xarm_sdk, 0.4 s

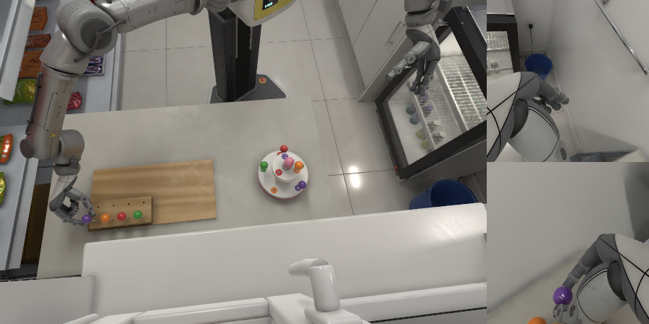R 329 -942 101, 70 4 -71, 5 -100 0, 11, tips 15 30 134, 17 68 135, 7 47 78, -11 44 69. L 653 -12 340, 30 -69 -66, -60 -67 44, 104, tips 9 10 133, 25 -112 135, 6 -113 135, -11 -113 131. Base. Camera 727 -667 950, -27 24 -93, 63 78 2
right.set_servo_cartesian([329.3, -942.1, 101.2, -179.9, -44.8, 3.1])
right.set_gripper_position(90)
right.move_thumb(15.3, 30.4, 134.0)
right.move_index(16.5, 67.6, 135.1)
right.move_middle(6.9, 47.5, 77.6)
right.move_ring(-10.7, 43.6, 68.8)
left.set_servo_cartesian([652.7, -11.8, 339.9, 146.3, -37.9, -19.2])
left.set_gripper_position(850)
left.move_thumb(8.8, 9.9, 133.1)
left.move_index(24.9, -112.5, 134.8)
left.move_middle(6.5, -112.6, 135.3)
left.move_ring(-11.4, -113.2, 131.3)
base.move(0.0, 0.0, 0.0)

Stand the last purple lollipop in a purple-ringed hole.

right.set_servo_cartesian([332.6, -928.9, 175.6, -180.4, -44.6, 3.3])
right.set_gripper_position(0)
right.move_thumb(16.2, 45.4, 130.0)
right.move_index(18.4, 55.2, 131.0)
right.move_middle(6.9, 47.6, 72.5)
right.move_ring(-10.7, 44.2, 63.9)
left.set_servo_cartesian([651.9, -11.1, 340.4, 146.2, -37.9, -19.2])
base.move(0.1, 0.0, 0.0)
